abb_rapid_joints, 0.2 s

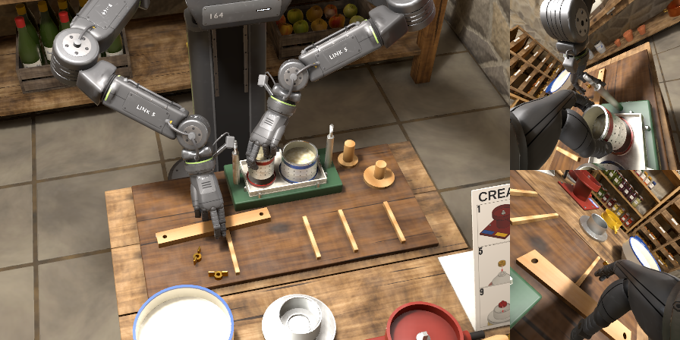R joints 84 42 -111 101 46 -52 75, 553 -158 62, -7 0 -100, 99 8 -7, 81, tips 13 -11 103, 20 89 104, 5 89 105, -9 33 55, -18 33 50. L joints 97 26 -117 115 49 -41 62, 448 -25 119, 0 0 -100, -65 76 0, 54, tips 13 -8 104, 20 -76 107, 5 -74 105, -8 -35 48, -18 -35 43. Torso joints 680. Base. Camera 1569 -291 1258, -68 15 -72, 22 98 0
T_ROB_R: MoveAbsJ [84.4,42.2,-110.7,100.5,45.8,-52.4,74.7], vmax, fine, tool0;
T_ROB_R: g_MoveTo 80.6;
T_ROB_R: Set_thumb [12.7,-10.6,103.1];
T_ROB_R: Set_index [19.9,89.3,104.2];
T_ROB_R: Set_middle [5.3,89.5,105.1];
T_ROB_R: Set_ring [-8.7,33.4,55.5];
T_ROB_R: Set_little [-18.0,32.7,50.0];
T_ROB_L: MoveAbsJ [96.6,25.9,-117.1,115.3,48.7,-41.3,62.3], vmax, fine, tool0;
T_ROB_L: g_MoveTo 53.7;
T_ROB_L: Set_thumb [13.0,-8.5,104.5];
T_ROB_L: Set_index [19.7,-75.6,106.8];
T_ROB_L: Set_middle [4.6,-74.0,105.2];
T_ROB_L: Set_ring [-8.3,-35.0,47.6];
T_ROB_L: Set_little [-17.9,-34.9,43.4];
Set_torso [679.7];
Set_base [0.0,0.0,0.0];

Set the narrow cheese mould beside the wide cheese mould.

T_ROB_R: MoveAbsJ [84.3,42.2,-110.7,100.6,45.8,-52.5,74.8], vmax, fine, tool0;
T_ROB_R: Set_thumb [12.6,-10.7,103.0];
T_ROB_R: Set_index [20.1,89.4,103.9];
T_ROB_R: Set_middle [5.5,89.9,104.7];
T_ROB_R: Set_ring [-8.7,33.5,55.4];
T_ROB_R: Set_little [-17.1,32.5,50.5];
T_ROB_L: MoveAbsJ [96.3,25.9,-117.1,115.4,48.6,-41.4,62.4], vmax, fine, tool0;
T_ROB_L: g_MoveTo 38.9;
T_ROB_L: Set_thumb [12.6,-30.1,100.8];
T_ROB_L: Set_index [18.8,-73.0,107.8];
T_ROB_L: Set_middle [4.7,-56.9,102.2];
T_ROB_L: Set_ring [-8.3,-35.1,47.3];
T_ROB_L: Set_little [-17.0,-34.1,44.0];
Set_base [-0.1,0.1,0.0];
